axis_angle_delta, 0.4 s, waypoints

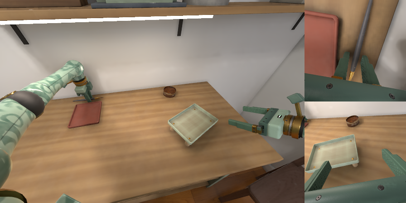R 570 -207 147, 50 73 -48, 82 -57 -2, 110. L 564 580 16, 6 3 -100, 89 46 7, 26. Base. Head 19 43. Camera 179 27 497, 69 24 -68, 32 -95 0

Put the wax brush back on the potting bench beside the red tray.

right position: 0.0 0.0 0.0; rotation: 0.91 -0.41 -0.03 0.4
left position: 0.0 -0.1 0.4; rotation: 0.44 0.79 -0.43 0.2; gripper: 2.5
base: 0.0 0.0 0.0
